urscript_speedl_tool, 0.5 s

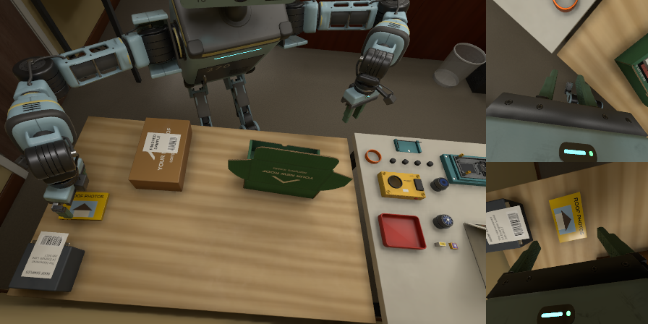R -431 678 252, -27 96 -1, 1 1 100, 110. L 415 678 557, 6 99 -12, -90 0 -44, 36. Base. Camera 805, 5 88 47, 100 -5 0

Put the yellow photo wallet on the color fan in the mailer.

speedl(in_tool([0.000, 0.009, 0.113, 0.00, 0.00, 0.00]), a=5) # right
rq_move(0) # right
speedl(in_tool([0.000, 0.000, 0.000, 0.00, 0.00, 0.00]), a=5) # left
rq_move(172) # left
set_base([0.000, 0.000, 0.000])
